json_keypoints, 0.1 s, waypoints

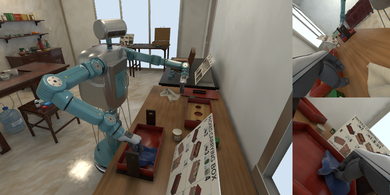R 425 -479 58, 20 0 -98, 98 1 20, 0, tips 14 35 125, 20 49 125, 5 51 126. L 597 211 95, 0 -17 -98, -4 98 -17, 31, tips 15 -24 125, 21 -70 126, 4 -69 125. Base. Camera 627 -995 664, -25 85 -47, 96 27 -3
{"right": {"points": [400.4, -479.1, 175.1, 415.0, -479.5, 55.6, 434.6, -479.4, 59.7], "thumb": [14.5, 34.7, 125.0], "index": [20.5, 48.6, 125.1], "middle": [4.7, 50.6, 125.9]}, "left": {"points": [596.3, 232.1, 213.5, 595.8, 236.2, 90.9, 598.0, 186.4, 99.7], "thumb": [15.0, -23.9, 124.8], "index": [21.0, -69.7, 125.8], "middle": [4.3, -69.2, 125.2]}, "base": [0.0, 0.0, 0.000]}

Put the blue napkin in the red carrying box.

{"right": {"points": [375.1, -478.1, 148.7, 391.7, -478.5, 29.4, 411.2, -478.4, 33.8], "thumb": [17.7, 57.5, 116.9], "index": [19.3, 34.0, 119.1], "middle": [4.9, 42.9, 122.0]}, "left": {"points": [596.4, 232.1, 213.4, 595.9, 236.7, 90.9, 598.1, 187.0, 99.4], "thumb": [15.1, -23.6, 124.0], "index": [20.9, -69.6, 125.9], "middle": [4.3, -69.4, 125.2]}, "base": [-0.1, 0.1, 0.000]}
